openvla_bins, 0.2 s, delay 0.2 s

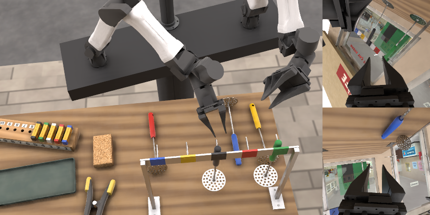R 180 76 1274, 34 94 -8, 93 -35 -12, 32. L 304 -17 1176, -55 70 -46, 69 69 22, 32. Camera 1228, -8 -55 -83

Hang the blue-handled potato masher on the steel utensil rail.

133 113 139 154 129 123 109 128 128 128 128 128 128 107
